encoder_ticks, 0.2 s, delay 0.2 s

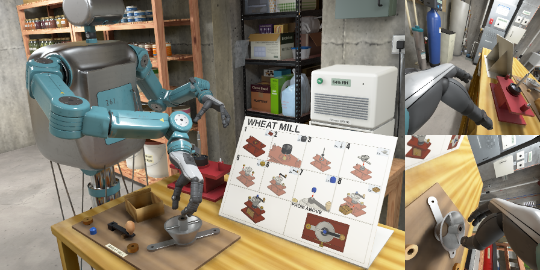R joints 78 37 -92 85 32 -95 73, 557 -338 102, -17 -44 -88, 88 -48 7, 38, tips 15 20 124, 24 73 126, 7 74 126. L joints -11 41 11 130 70 -56 46, 388 215 167, 4 -82 -57, -99 -12 9, 96, tips 15 12 123, 21 -106 124, 4 -106 125. Torso joints 375. Base. Camera 1002 -1079 550, -43 85 -29, 90 43 -7
2934,2472,1006,3016,2411,971,2873,38,15,20,124,24,73,126,7,74,126,1926,2520,2170,3531,2847,1408,2574,96,15,12,123,21,-106,124,4,-106,125,375,0,0,2048

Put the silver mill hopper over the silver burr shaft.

2924,2466,1004,3006,2403,979,2879,38,15,20,124,24,74,126,7,74,126,1926,2520,2170,3531,2847,1408,2574,96,15,12,123,21,-106,124,4,-106,125,375,0,0,2048
